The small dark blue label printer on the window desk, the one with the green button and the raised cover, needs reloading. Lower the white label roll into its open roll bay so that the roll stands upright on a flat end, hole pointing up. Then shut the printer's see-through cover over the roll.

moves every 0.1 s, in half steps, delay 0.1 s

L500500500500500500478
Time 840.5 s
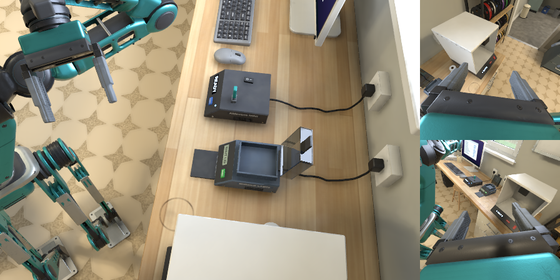C562 R391646259579529554562458433094e307691238 L450621329532554422406507467094e470640411

L512510498
L530526496504498502500
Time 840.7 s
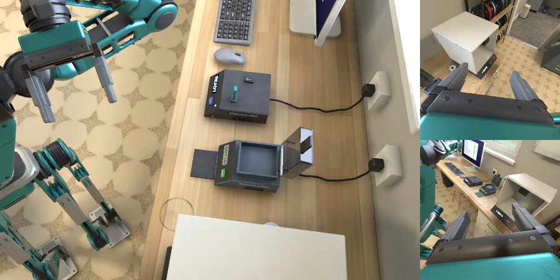C562 R391646259579529554562458433094e307691238 L450621329532554422406507467094e472642410

L552544492508498504500
L568558490508496506500e530598430
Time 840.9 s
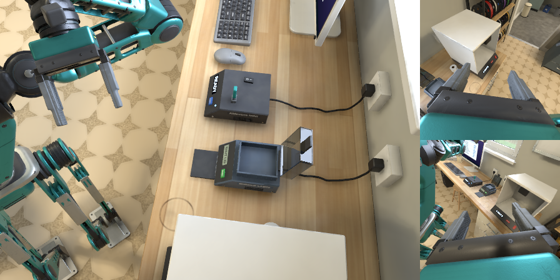C562 R391646259579529554562458433094e307691238 L456626328531557424406507467076e476649403

L578566490508496506500e506606452
L582570492510494506500e482592490
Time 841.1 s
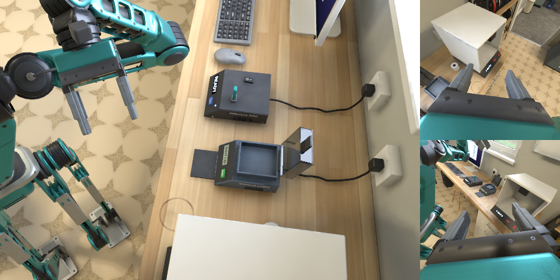C562 R391646259579530554562459433094e307691238 L464633327530560426406505466072e477661397

L582570492512494506500e470570516
L584570492512494504500e464554530
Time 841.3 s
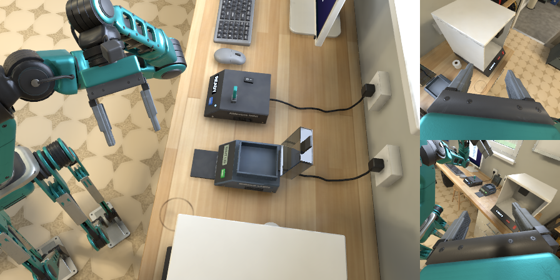C562 R391646259579530554562458433094e307691238 L473641326530564429407504464072e474670398

L586570490510496504500e462534540
L584570490510496504500e470522534
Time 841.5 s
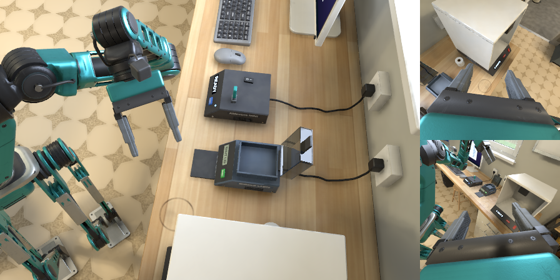C562 R391646259579529554562458433094e307691238 L482649324529567432407503463072e470674402

L584570492510494504500e480518518
L584570490510494504500
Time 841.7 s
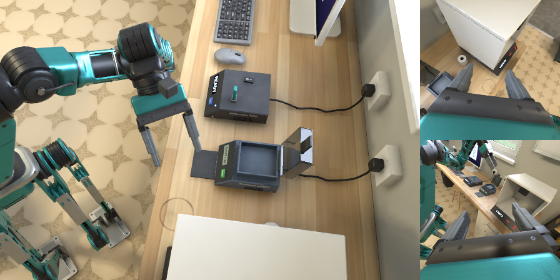C562 R391646259579529554562458433094e307691238 L494658323529571436408503461072e467676404

L584570490510496506500
L584570490510496506500
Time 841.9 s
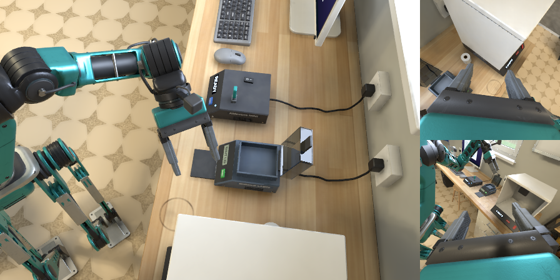C562 R391646259579529554562458433094e307691237 L500664323528573438408502461072e466677404

L584570488510494504500
L582572488510496504500
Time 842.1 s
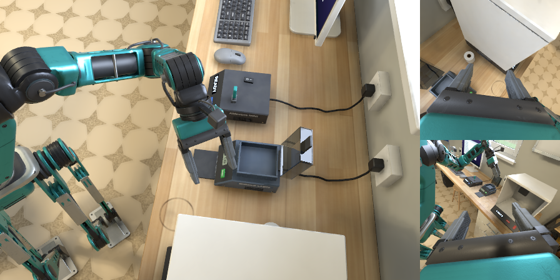C562 R391646259579530554562458433094e307691237 L510672321528576442409501459072e467676405

L580574486510496504500
L578576486510496504500
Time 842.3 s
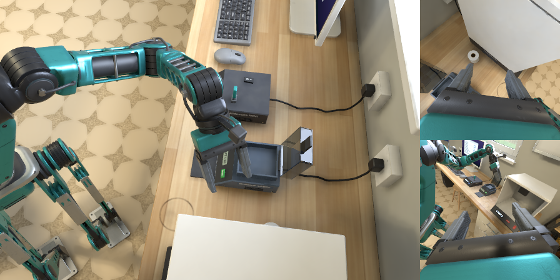C562 R391646259579530554562458433094e307691237 L518681320526579445409501458072e469673404

L574578484508496504500
L570580482508494504500e520506458
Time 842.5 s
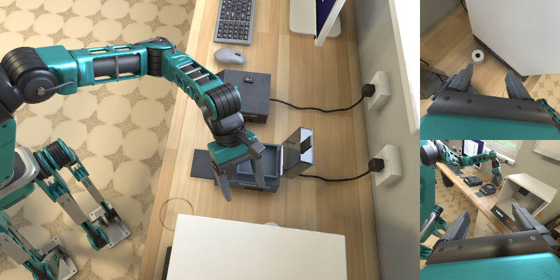C562 R391646259579530554562458433094e307691237 L526689318525582448410500457072e471672401

L566580482508494504500e518520446
L560576480508496504500e516524442
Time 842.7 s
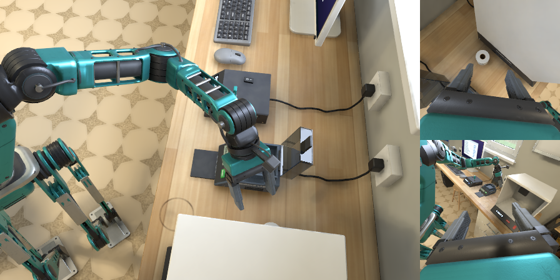C562 R391646259579530554562458433094e307691238 L533698316524584451411500455072e473674396

L548562484508496502500e512520448
L534544488506498500500
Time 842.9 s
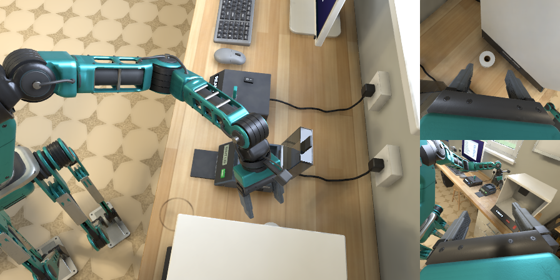C562 R391646259579530554562458433094e307691238 L538706314523586454411500454072e474677389

L520526494502498500500
L512514498
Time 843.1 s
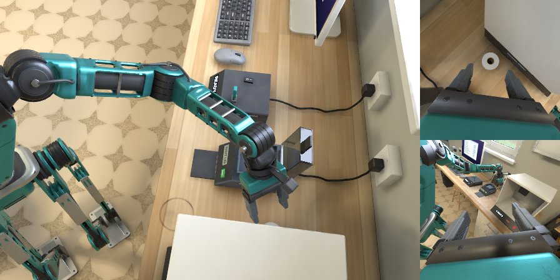C562 R391646259579530554562458433094e307691238 L540709314523586455411500454072e475678387

hold
L502500500
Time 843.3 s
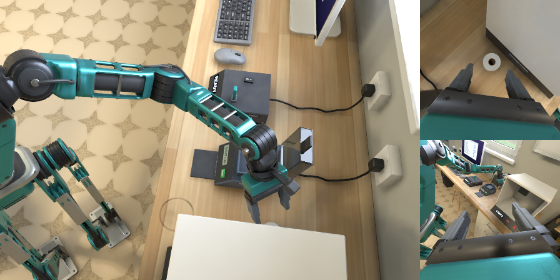C562 R391646259579530554562458433094e307691238 L541710313523586455412500453072e475678386

hold
hold
L504518490
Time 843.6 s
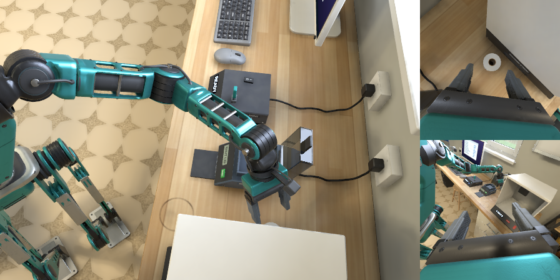C562 R391646259579530554562458433094e307691238 L541710314524586455412500453072e475678386

L506536482
L506548476
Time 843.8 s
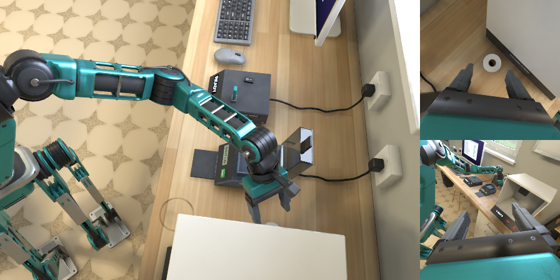C562 R391646259579529554562458433094e307691238 L542714311523586455412500453072e475679384

L508552476
L508552474
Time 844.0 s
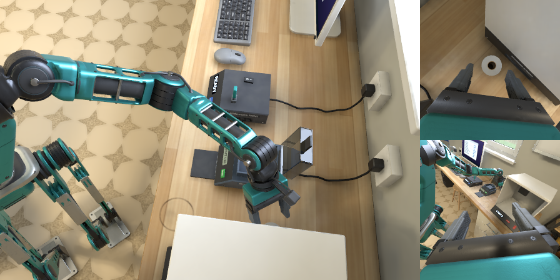C562 R391646259579530554562458433094e307691238 L543719309523586455412500453072e474681381

L508550476
L506538482
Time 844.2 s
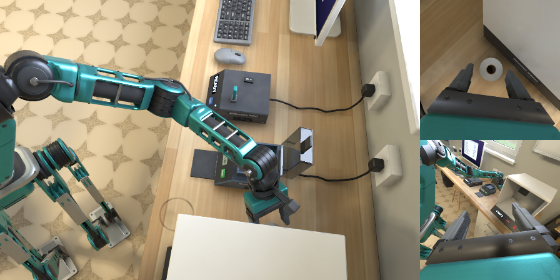C562 R391646259579530554562458433094e307691238 L544725306523586455412500453072e474683377

L504526488502500500500
L502516492
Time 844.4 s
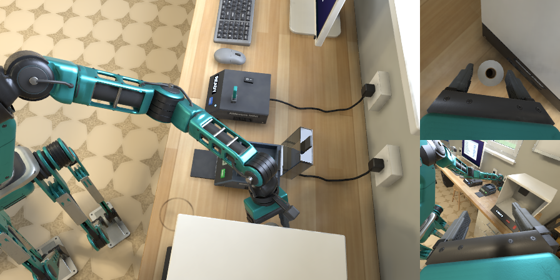C562 R391646259579530554562458433094e307691238 L544728305523587456412500453072e474684375

L502508496
hold
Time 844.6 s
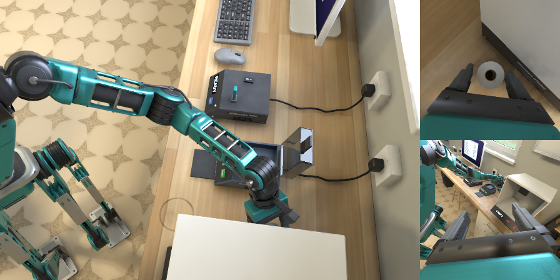C562 R391646259579530554562458433094e307691238 L544729304523587456412500453072e474684374

hold
L500500500500500500475
hold
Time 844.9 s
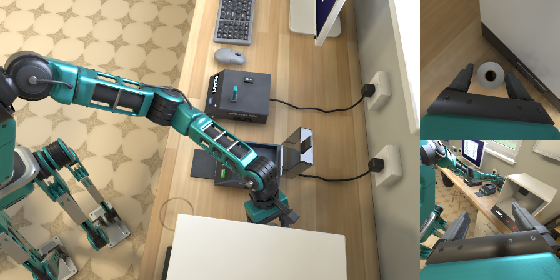C562 R391646259579530554562458433094e307691238 L544729304523587456412500453072e474684374

hold
hold
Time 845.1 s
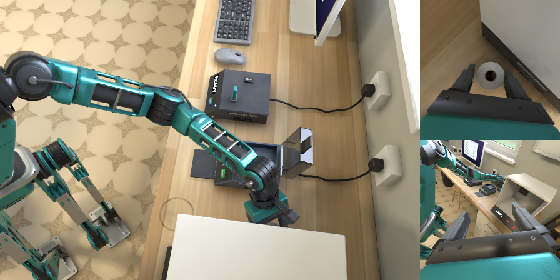C562 R391646259579530554562458433094e307691238 L544729304523587456412500453056e474684374

hold
hold
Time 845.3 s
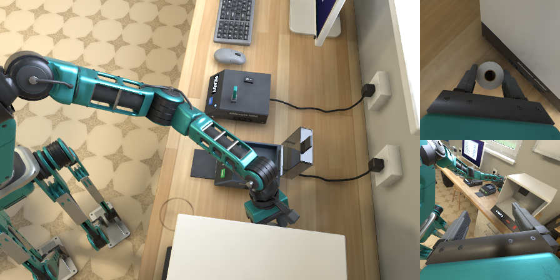C562 R391646259579530554562458433094e307691238 L544729304523587456412500453054e474684374

L500498500500498500500
L500488500500492500500
L502472502498484500500
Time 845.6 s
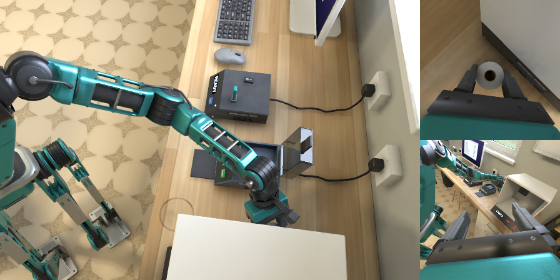C562 R391646259579530554562458433094e307691238 L544729304524587457412500452054e474684375

L502456506498474500500
L502446512500466500500
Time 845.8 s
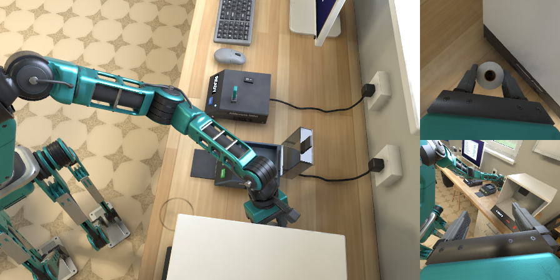C562 R391646259579530554562458433094e307691238 L544725305527587458416500446054e474683376

L502444516500464500500e502494512
L502444522500462500500
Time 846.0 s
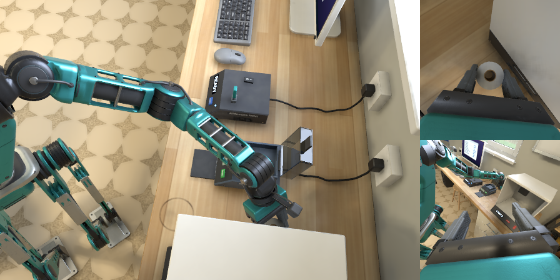C562 R391646259579530554562458433094e307691238 L545719306533587462424500435054e474682378

L500446528500462500500
L500446532500462500500
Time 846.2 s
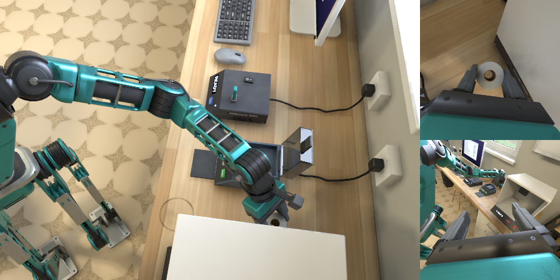C562 R391646259578529554562459433094e307691238 L545713309538587467435500424054e475681380

L494452538500462500500
L488458542500462500500
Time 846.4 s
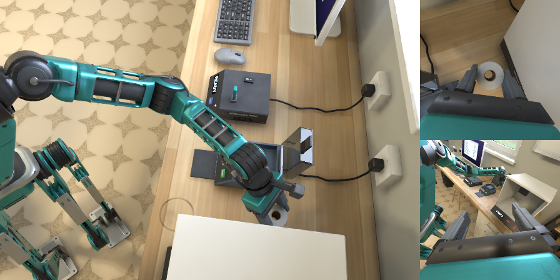C562 R391646259578529554562458433094e307691238 L545707312542586473446500416054e475679382

L480470546500462500500
L474482552500462502500
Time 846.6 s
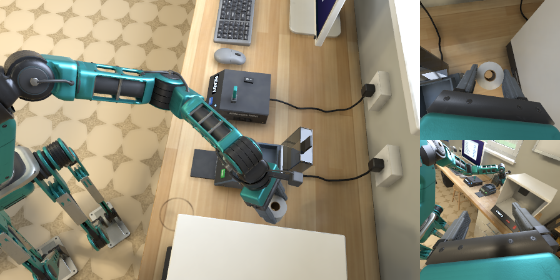C562 R391646259578529554562458433094e307691238 L543703317546586479459500409054e475678385

L472492556500462502500
L474500558500462500500e486502534
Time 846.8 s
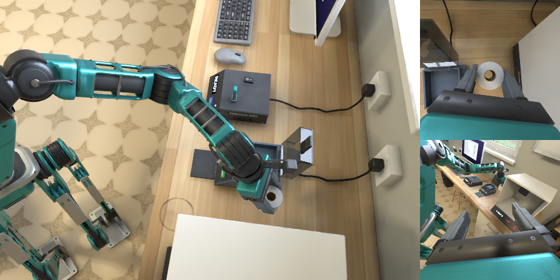C562 R391646259578529554562458433094e307691238 L540701323548586486473500404054e474678389

L480506570502470500500e482498546
L490508584502480502500e476492560
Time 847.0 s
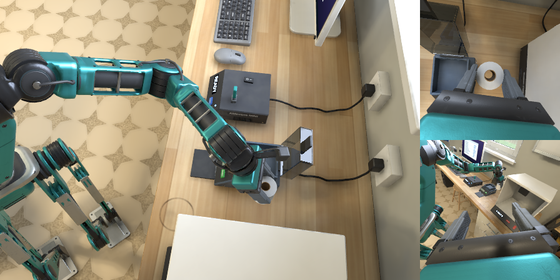C562 R391646259578529555562459433094e307691238 L537702330550586493486500401054e472678394

L502510592500490502500e470490566
L510512590
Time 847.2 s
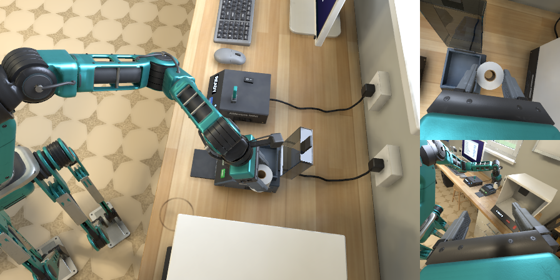C562 R391646259578529555562458433094e307691238 L536702339550587496492500400054e468677402

L512510570
L510506548
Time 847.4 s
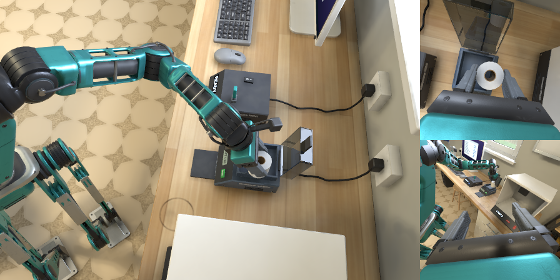C562 R391646259579529554562458433094e307691238 L538704349550587496492500400054e465677407

L506504528
L502502514
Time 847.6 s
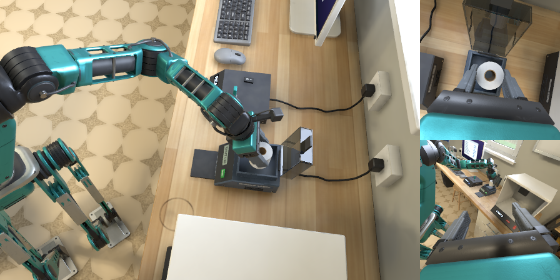C562 R391646259578529554562458433094e307691238 L539704354550587496492500400054e463678408

hold
hold
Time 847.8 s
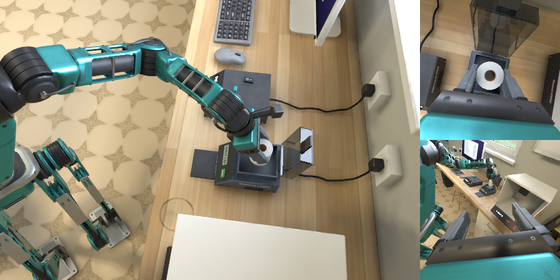C562 R391646259578529554562458433094e307691238 L539704354550587496492500400054e463678408

hold
L500512500
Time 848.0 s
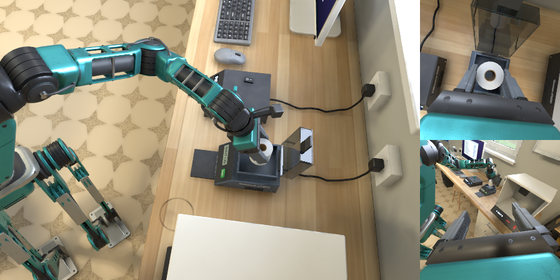C562 R391646259579529554562458433094e307691238 L539704354550587496492500400054e463678408

L498526500
L498532500
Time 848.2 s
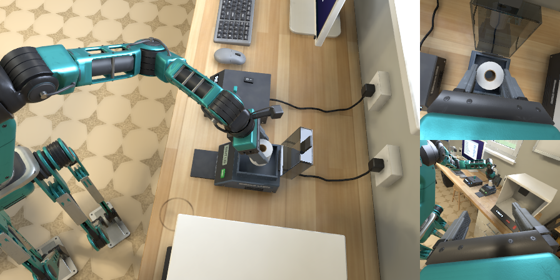C562 R391646259579530554562458433094e307691238 L538707354550587496492500400054e462679408

L500528500
L500524500
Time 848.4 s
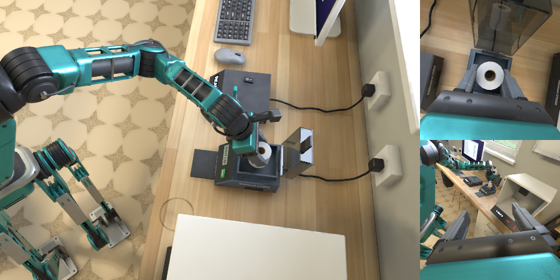C562 R391646259579530554562458433094e307691238 L538710354550587496492500400054e462680408

L498522500
L498514500
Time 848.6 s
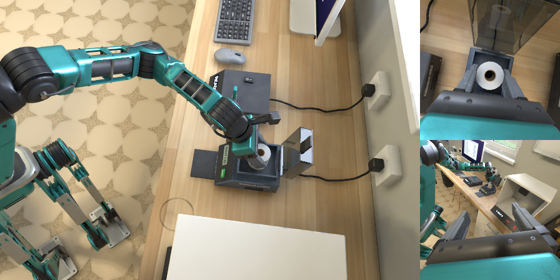C562 R391646259579530554562458433094e307691238 L538713354550587496492500400054e461681408

L500508500
hold
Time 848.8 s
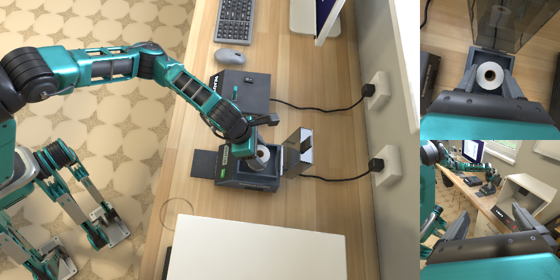C562 R391646259579529554562458433094e307691238 L538714354550587496492500400054e461681408

hold
L500502500500500500510
hold
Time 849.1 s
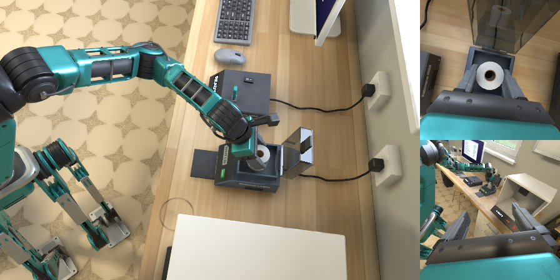C562 R391646259579529554562458433094e307691238 L538714354550587496492500400054e461681408

hold
hold
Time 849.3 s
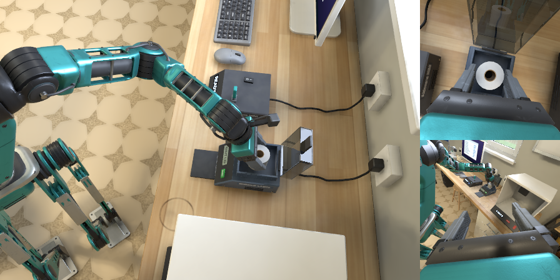C562 R391646259579530554562458433094e307691238 L538714354550587496492500400064e461681408

L500496500
L500476500
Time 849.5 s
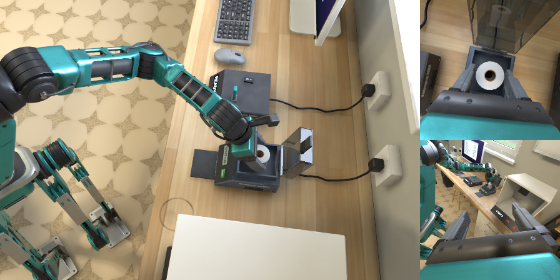C562 R391646259579530554562458433094e307691238 L538714354550587496492500400064e461681408

L502450500
L508424498500502500500
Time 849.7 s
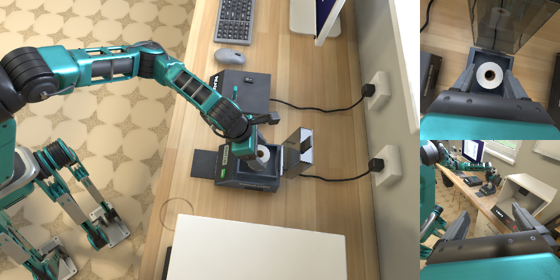C562 R391646259579530554562458433094e307691238 L538708354550587496492500400064e462679408

L518410496
L536406494500502500500
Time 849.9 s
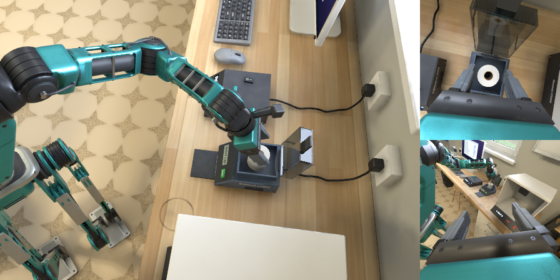C562 R391646259579529554562458433094e307691238 L540699354550587496491500400064e466674408

L552414492500502500500
L556434494500502500500
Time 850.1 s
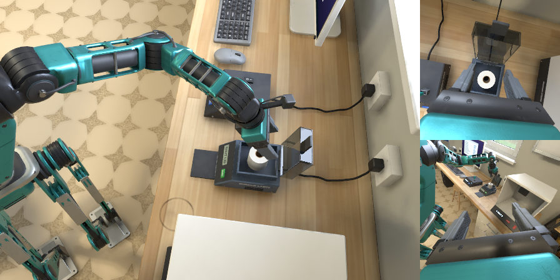C562 R391646259579529554562458433094e307691238 L546689353550587495491500400064e471666406

L552454496500502500500
L552476494
